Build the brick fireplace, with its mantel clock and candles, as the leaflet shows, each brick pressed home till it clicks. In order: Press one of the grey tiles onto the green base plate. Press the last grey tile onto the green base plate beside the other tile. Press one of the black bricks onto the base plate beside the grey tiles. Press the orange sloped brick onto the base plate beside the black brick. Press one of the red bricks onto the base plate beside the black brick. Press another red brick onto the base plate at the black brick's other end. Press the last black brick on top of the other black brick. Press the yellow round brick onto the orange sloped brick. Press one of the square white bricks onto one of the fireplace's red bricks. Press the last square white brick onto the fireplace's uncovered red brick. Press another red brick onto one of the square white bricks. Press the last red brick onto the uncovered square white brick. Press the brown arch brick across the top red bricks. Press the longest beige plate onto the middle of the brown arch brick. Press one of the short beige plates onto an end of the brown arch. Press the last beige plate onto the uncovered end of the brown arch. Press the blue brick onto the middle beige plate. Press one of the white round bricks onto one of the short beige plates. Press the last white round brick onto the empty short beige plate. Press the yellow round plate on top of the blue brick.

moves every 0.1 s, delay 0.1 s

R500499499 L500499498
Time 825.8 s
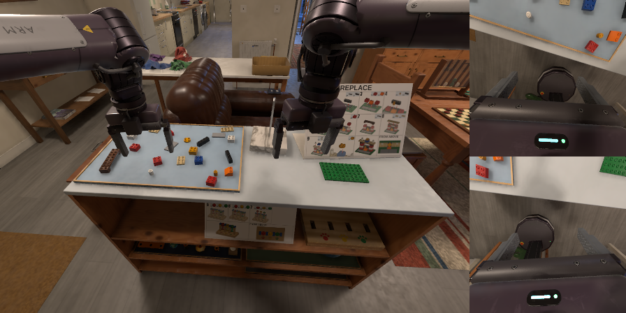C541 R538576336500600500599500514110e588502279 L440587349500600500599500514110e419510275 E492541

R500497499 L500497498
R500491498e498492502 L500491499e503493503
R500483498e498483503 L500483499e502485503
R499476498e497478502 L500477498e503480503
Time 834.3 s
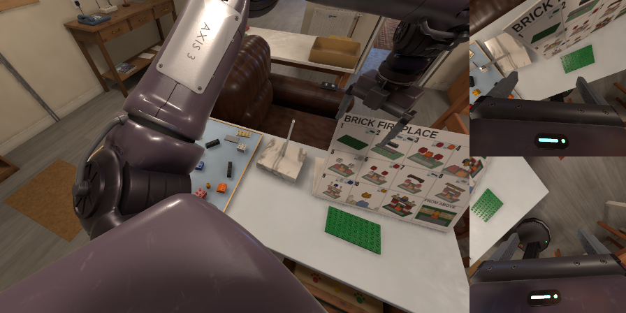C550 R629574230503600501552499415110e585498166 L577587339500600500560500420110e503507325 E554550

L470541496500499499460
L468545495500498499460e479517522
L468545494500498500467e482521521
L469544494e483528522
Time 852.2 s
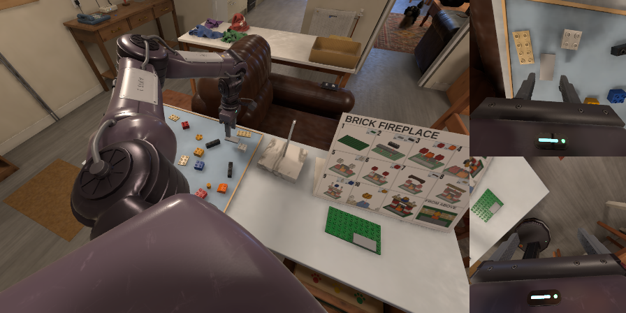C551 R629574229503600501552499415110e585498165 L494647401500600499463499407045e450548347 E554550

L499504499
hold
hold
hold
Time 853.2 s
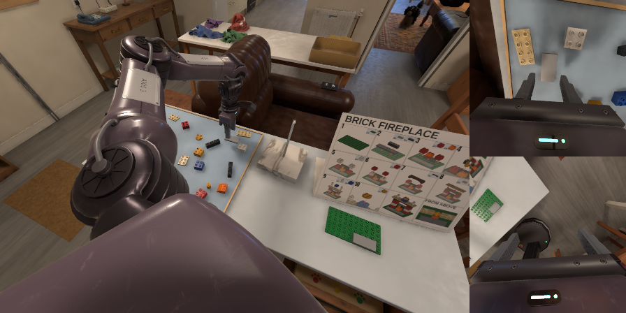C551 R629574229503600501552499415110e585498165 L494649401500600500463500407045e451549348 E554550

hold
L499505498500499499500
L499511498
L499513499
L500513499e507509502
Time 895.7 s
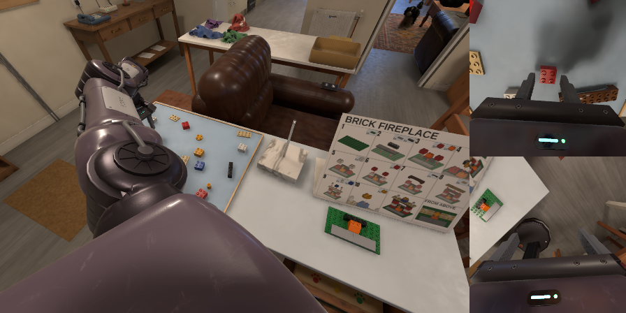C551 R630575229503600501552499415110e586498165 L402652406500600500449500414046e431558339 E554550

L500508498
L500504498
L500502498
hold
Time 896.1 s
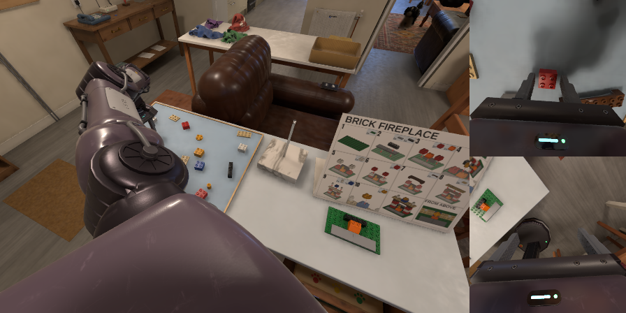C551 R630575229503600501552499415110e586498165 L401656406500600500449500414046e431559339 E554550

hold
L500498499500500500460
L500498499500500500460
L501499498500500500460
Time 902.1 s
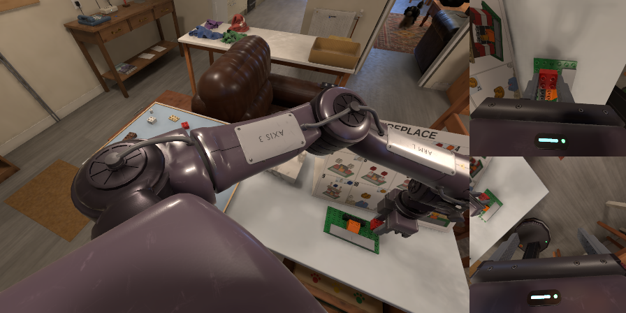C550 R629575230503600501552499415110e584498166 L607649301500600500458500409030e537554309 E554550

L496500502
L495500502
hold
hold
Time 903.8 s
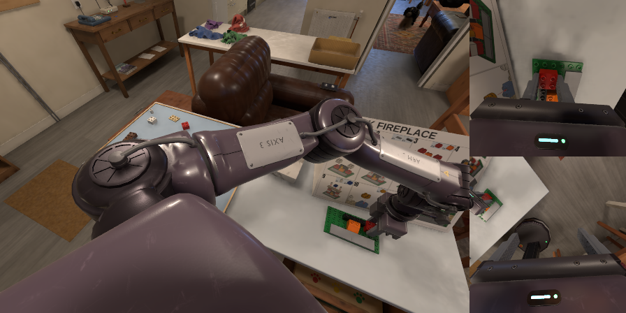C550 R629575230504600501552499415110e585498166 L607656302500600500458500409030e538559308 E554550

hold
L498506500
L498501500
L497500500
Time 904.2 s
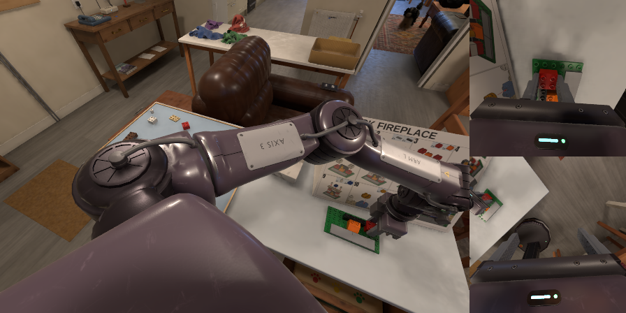C550 R630575230503600501552499415110e586498167 L607656302500600500458500409030e538559308 E554550

hold
L496500499
L496501499
L497505500
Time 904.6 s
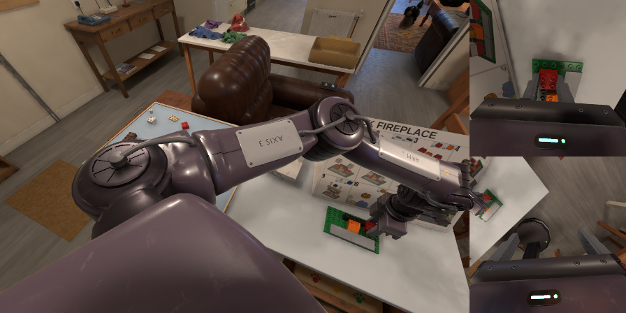C550 R629575230503600501552499415110e584498166 L606656302500600500458500409030e536558309 E554550

L498509500
L498509500
hold
hold
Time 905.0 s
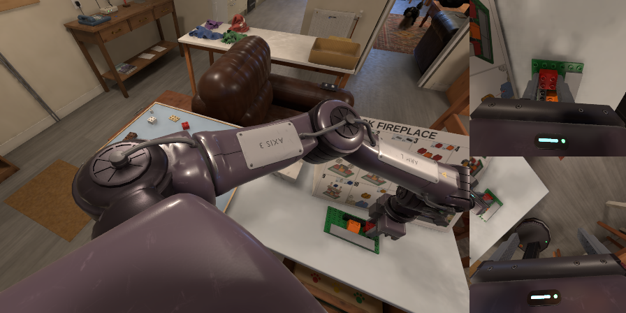C550 R629575230504600501552499415110e585498166 L606657302501600500458500409030e537559308 E554550

L498503500
L498500500500500501510
L498500500500500501507
L497500500
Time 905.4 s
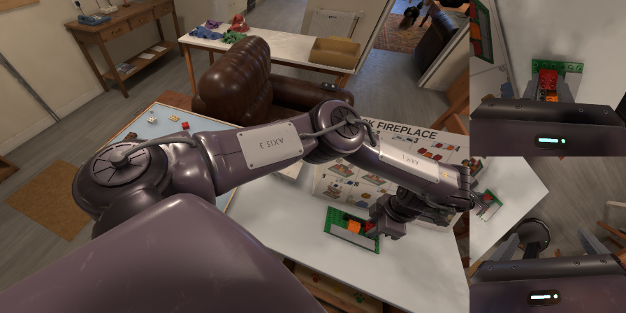C550 R629575230503600501552499415110e585498166 L606657302500600500458500409030e537559308 E554550

hold
hold
hold
hold
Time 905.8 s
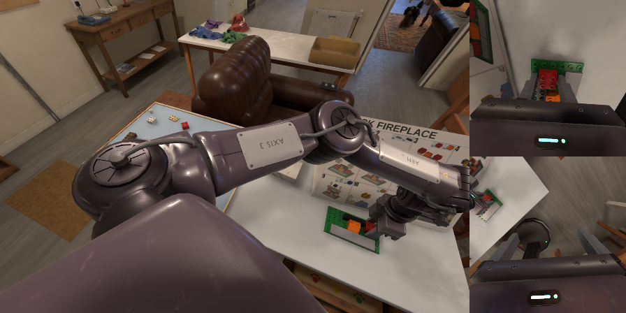C550 R629575230503600501552499415110e584498166 L606657302500600500458500409037e537559308 E554550

hold
L496485501
L491472504500501499509
L476474515500503499500
L460483524500505500500e472479543
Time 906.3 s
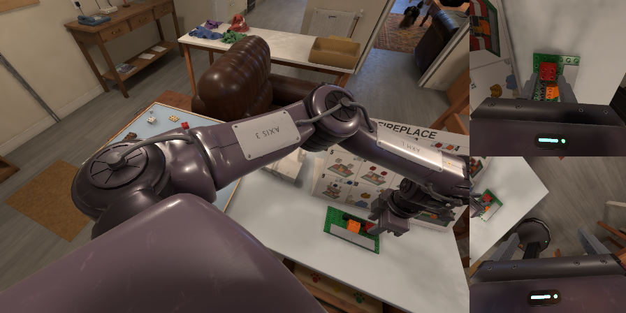C550 R629575230503600501552499415110e584498166 L603650303500600500457501410037e535555312 E554550

L452490529500505500500
L450496529499506501500
L451499529499506501500
L451500528500506500500
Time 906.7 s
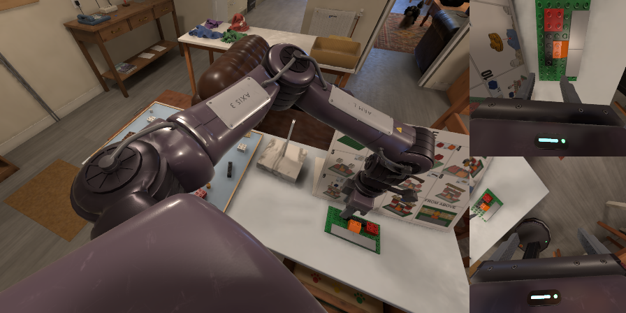C551 R629574229503600501552499415110e585498165 L583646315500600500450500414046e520547331 E554550

L451499528500506500500
L451499529500506501500e457492523
L451499529500505501500e458492518
L452499529500505500500e457495515
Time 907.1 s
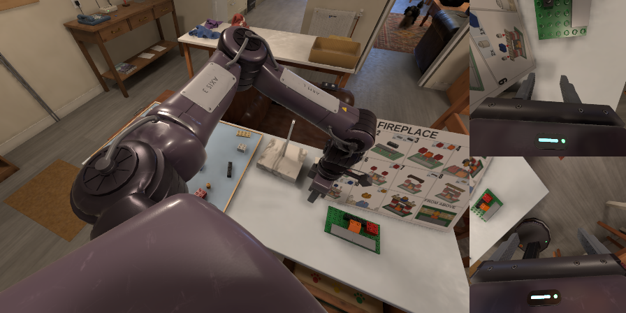C550 R629574229503600501552499415110e585498165 L562646328500600500442500419046e500544344 E554550

L452500529500506500500
L452500529500506500500
L452499529500506501500
L453499530500506501500
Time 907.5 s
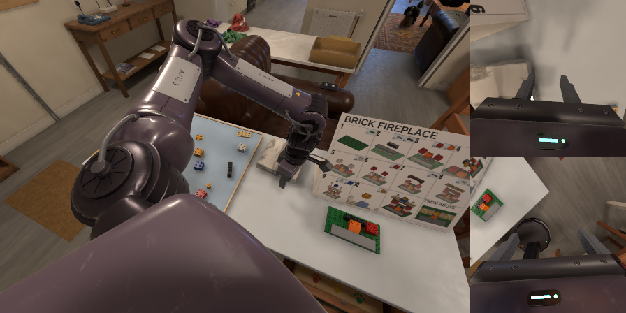C551 R629575229503600501552499415110e585498165 L541646340501600500435500424046e478543350 E554550

L454499531500505500500
L454499532500505500500
L455499534501506500500
L456499534501506501500
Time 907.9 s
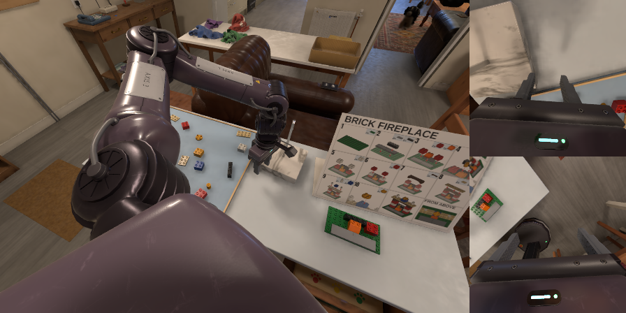C551 R629575229503600501552499415110e585498165 L521646354500600500429500430046e456545349 E554550

L458499534500505501500
L458499535500505500500
L457499534500506500500
L456499534501506500500
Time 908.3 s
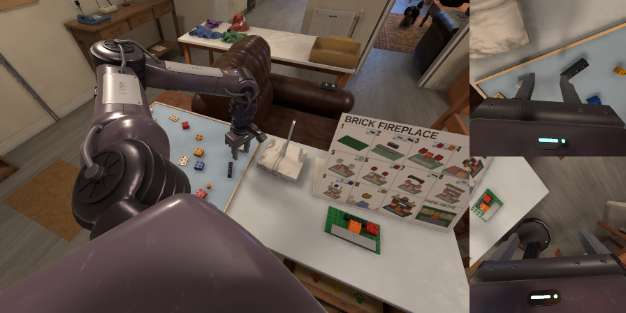C551 R629575229503600501552499415110e585498165 L502646370500600500423500436046e440549344 E554550

L457499535501506500500
L458498535500506501500
L458498534500506501500
L458499534501506500500
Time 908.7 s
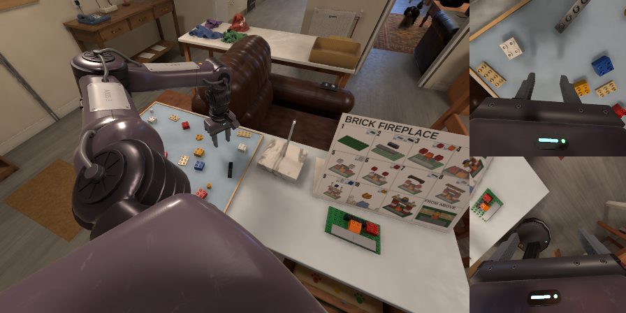C551 R629574230503600501552499415110e586498165 L483645386500600499417500444046e431553340 E554550

L457499534501506500500
L457498535501506500500
L458498535501506500500
L458498534501505501500
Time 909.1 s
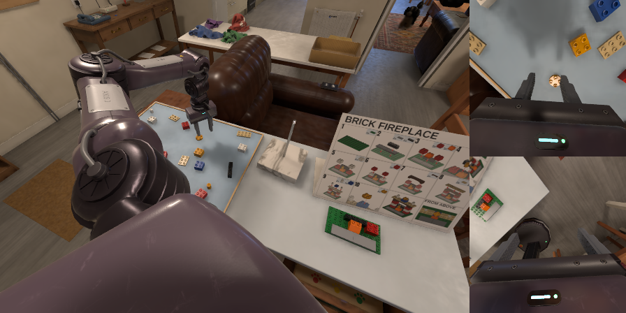C551 R630574229503600501552499415110e586498165 L464645401501600500413501451046e430553339 E554550

L458499534500505501500
L459501533500506500500
L464504528501505500500
L471506523501504501500
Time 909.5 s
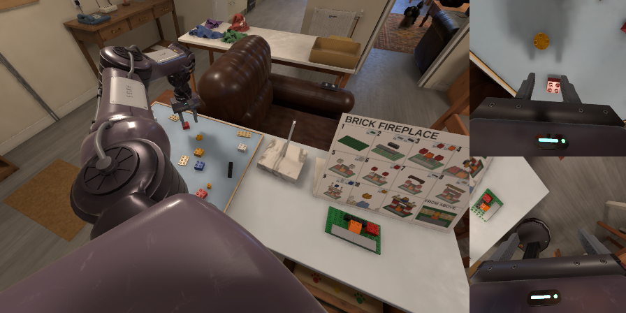C551 R630575229504600501552499415110e586498165 L446646416501600499409500459046e441553344 E554550

L483506514
L494506505501501500500e519518503
L497504499e506510500
hold
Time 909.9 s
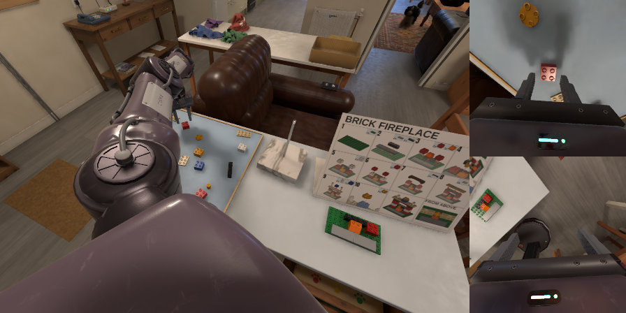C551 R629574229503600501552499415110e585498165 L439649421501600499408500462046e454560348 E554550

L499498498
hold
hold
hold
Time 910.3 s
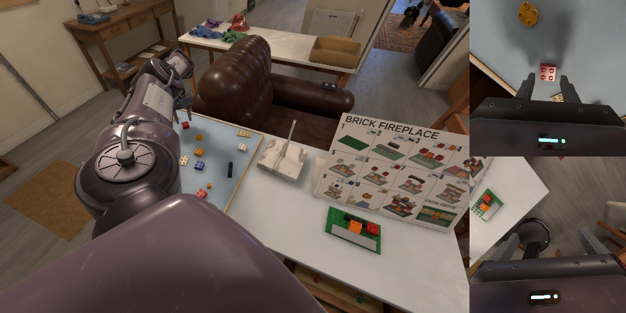C551 R630574229504600501552499415110e586498165 L439649422501600500408500462046e455561348 E554550

hold
L500501497
L501504496
L501506496
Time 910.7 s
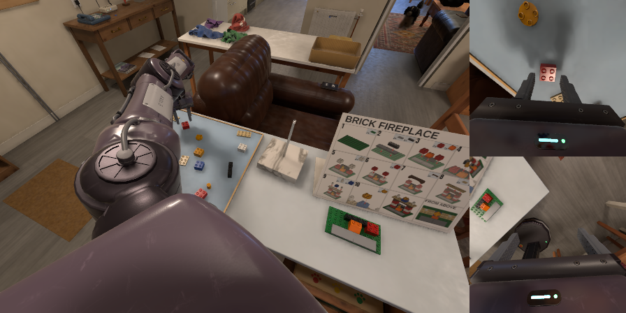C551 R630574229503600501552499415110e586498165 L439650421500600500408500462046e454561348 E554550

L500507497
L500507498
L500507498
L500506498
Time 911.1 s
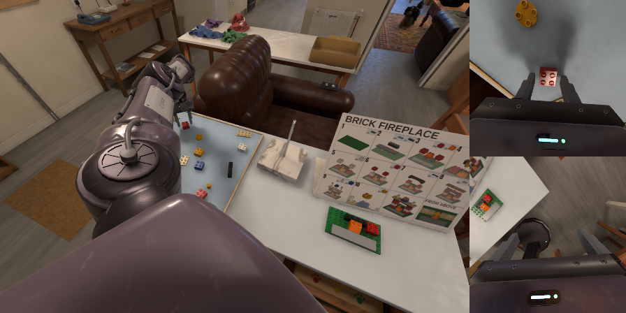C551 R630574229503600501552499415110e586498165 L440654421500600500408500461046e455562348 E554550

L500504498
hold
L500500497
L500499497500500500460
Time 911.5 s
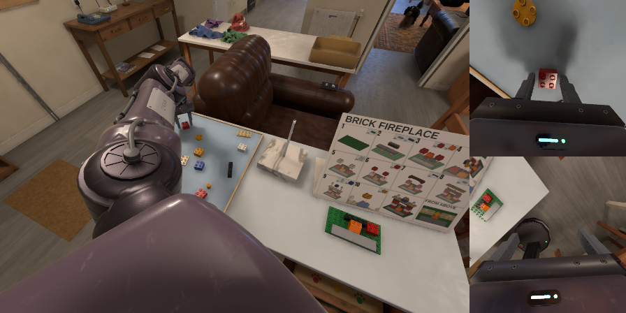C551 R630574229503600501552499415110e586498165 L439656421500600500408500461046e455564348 E554550

L500499498500500501460
L501499498501500500460
hold
L499498497500499500500
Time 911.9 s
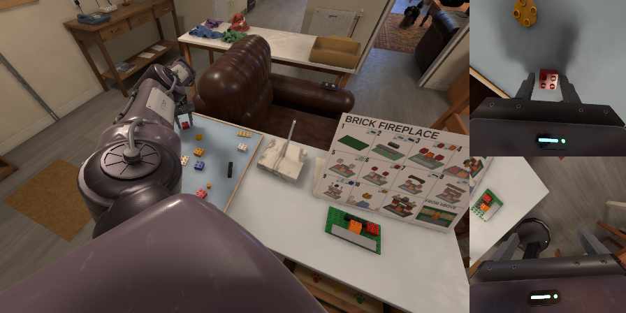C551 R630574229503600501552499415110e585498165 L440656421500600500408500461046e455564348 E554550

hold
hold
L500498498500501500466
hold
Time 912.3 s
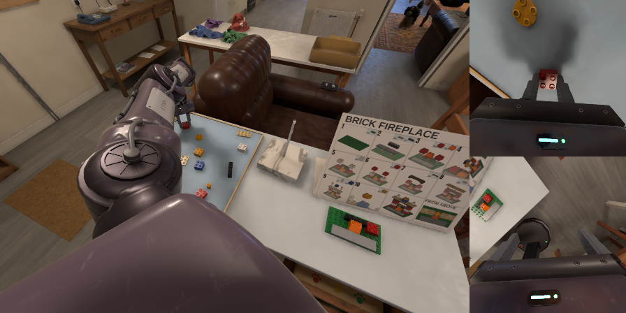C551 R630574229503600501552499415110e586498165 L440656421500600500408500461030e455564348 E554550

hold
hold
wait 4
L505487493501498500500
L512477487500496500500
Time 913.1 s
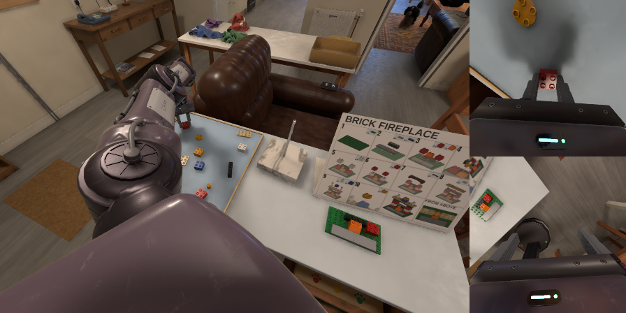C551 R630574229503600501552499415110e585498165 L440656421500600500408500461030e455564348 E554550

L521478478499495500500
L530485471499495500500
L536489468500495500500
L540494465500495500500
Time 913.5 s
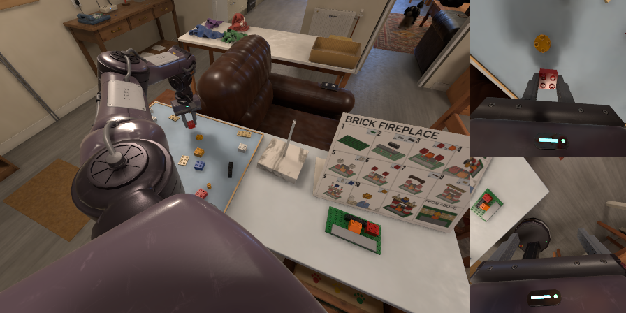C551 R630574229503600501552499415110e586498165 L451648412500600500411500454030e439555344 E554550

L543497463500494500500
L543498463500494499500
L543498463499494499500
L542498463499494499500
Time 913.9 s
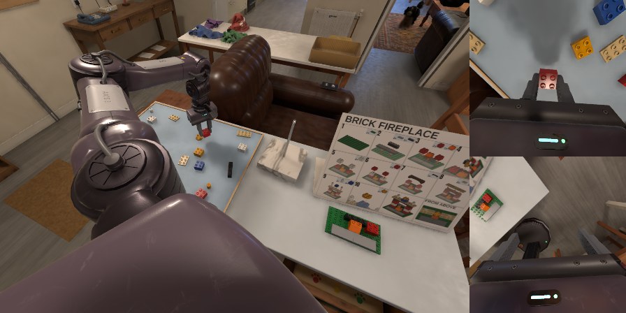C551 R630574229503600501552499415110e586498165 L469647397500600501416500446030e430554339 E554550

L542498463500494500500
L541499463500493500500
L542498463499493500500
L542498463499494500500
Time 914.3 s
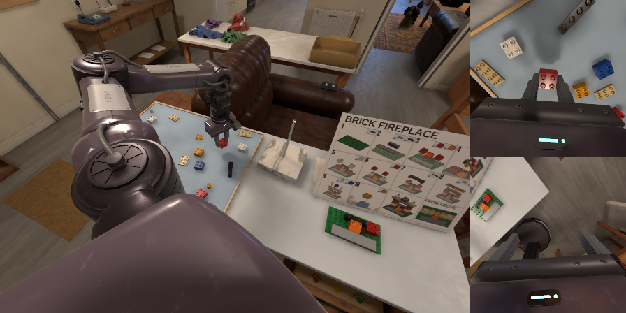C551 R630574229503600501552499415110e586498166 L488646381500600500422500438030e431554339 E554550

L542498463500494500500
Re501500503 L542498463500494499500e524497512
L542498464500494499500
L542497464500494500500
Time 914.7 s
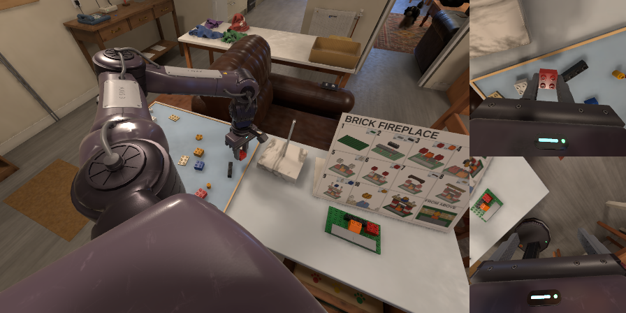C551 R629574230503600501552499415110e585498166 L507646366500600500428500431030e439553344 E554550

L541499463500494500500
L543498464500493499500
L543498465499493500500
L544498466499494500500e549499507
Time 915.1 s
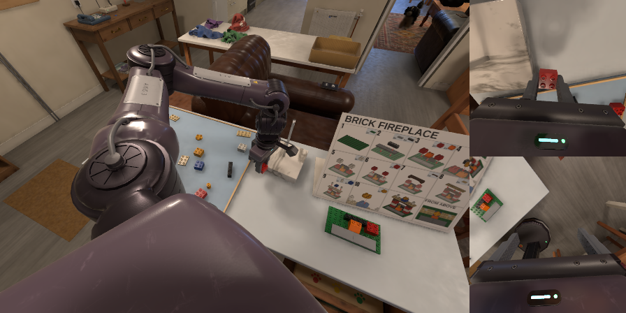C551 R629574230503600501552499415110e585498166 L526645350500600500435500424030e453553349 E554550

L544499467500494500500e551496503
L544498467500494500500e552495499
Re501500503 L545498468500494499500e553492495
L545498469500493499500e554489490
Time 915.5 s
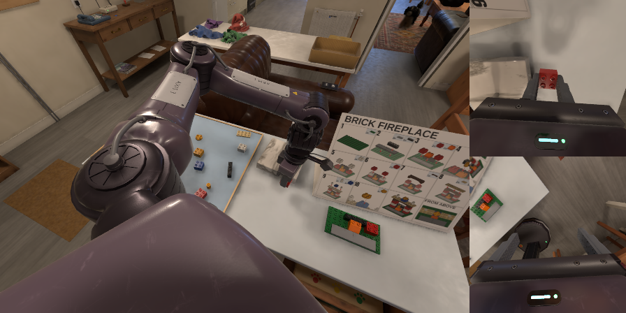C551 R629574229503600501552499415110e585498165 L546645336500600500442500418030e475552350 E554550

L545497469500493500500e554490486
L545498469500494500500e554494481
L545499469500494499500e551493477
L544500469500494499500e549497473
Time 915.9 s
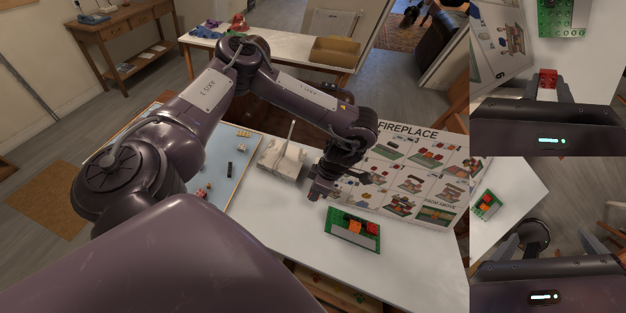C550 R629574229503600501552499415110e585498165 L566645323499600500451500413030e498548345 E554550

L539501473500495500500
L532504477500495499500
L520508485
L509509494500498499500
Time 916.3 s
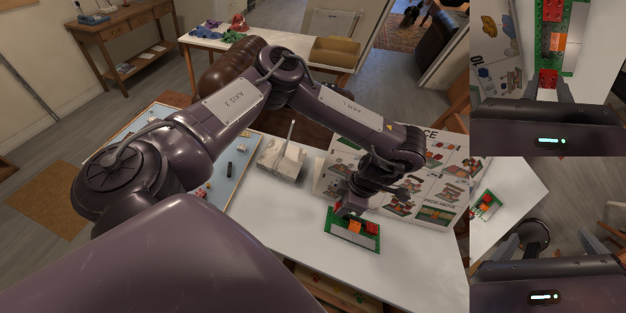C550 R629574229503600501552499415110e584498166 L582646312500600500458500409030e516549335 E554550

L501506499500499500500
L499502500
hold
hold
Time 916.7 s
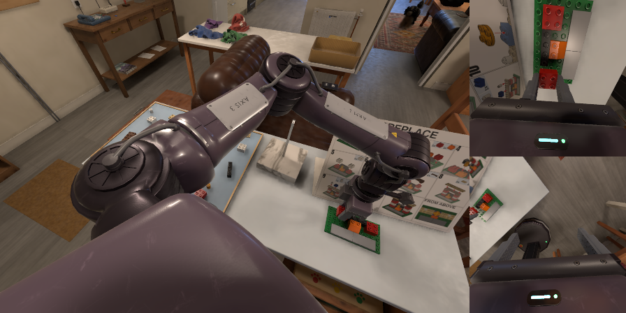C550 R629574229503600501552499415110e584498165 L584648311500600500459500409030e519551332 E554550

hold
hold
L498506502
L497512502
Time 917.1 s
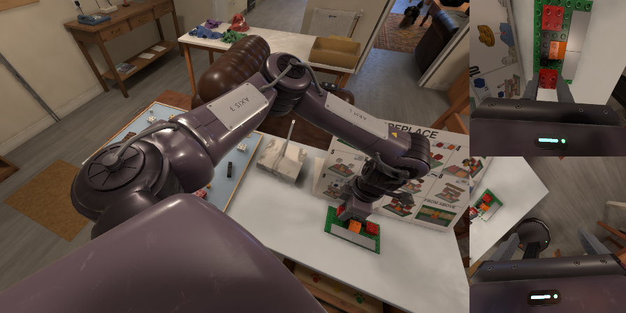C550 R629574229503600501552499415110e584498166 L584649311500600500459500409030e519551332 E554550

L498513501
L499509500
L500505500
L499504499
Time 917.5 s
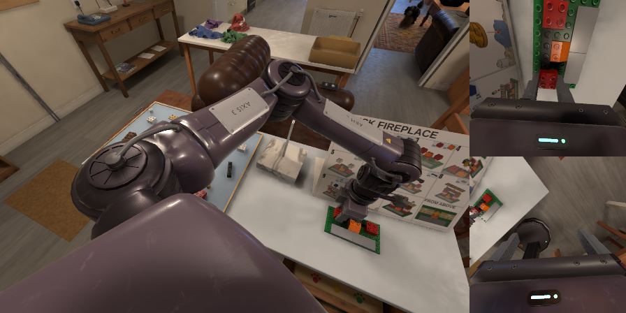C550 R629574229503600501552499415110e584498165 L584654312500600500459500409030e519554332 E554550

L498504499
L498504500
L499506500
L498509500
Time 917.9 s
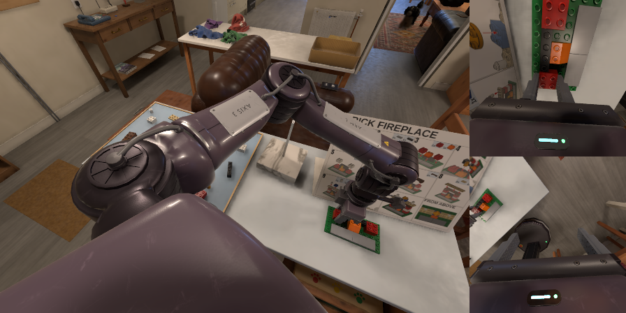C550 R629574229503600501552499415110e584498166 L584656312500600500459500409030e520555331 E554550

L498509501
L498507501500501500500
hold
hold
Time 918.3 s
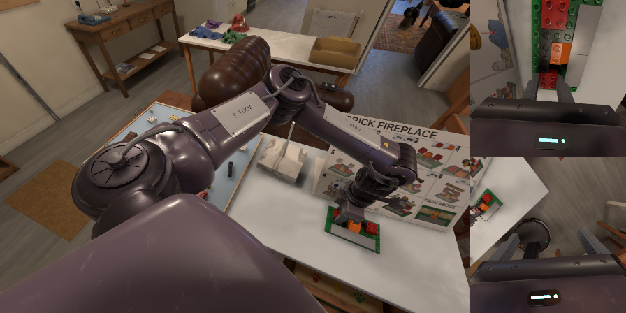C550 R629574230503600501552499415110e585498166 L585657312500600500458500409030e521556332 E554550

L498503501
L498500501500500500510
L498500500500500500507
hold
L498500500
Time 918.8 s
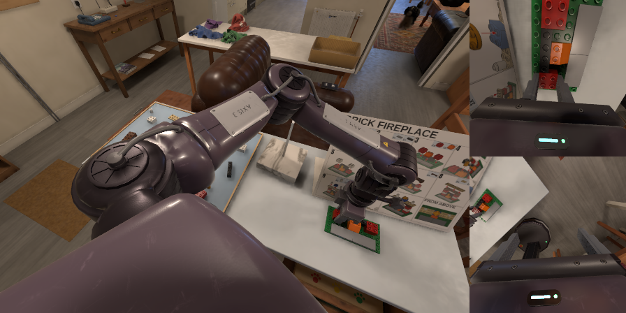C550 R629574230503600501552499415110e584498166 L584656312500600500459500409030e520555331 E554550

hold
hold
hold
hold
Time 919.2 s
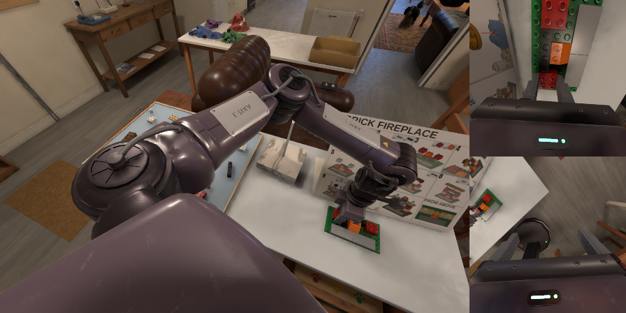C550 R629574229503600501552499415110e584498166 L584656312500600500458500409030e520555331 E554550

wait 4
L499499500
hold
L499499500
hold
L499499500
L499497500
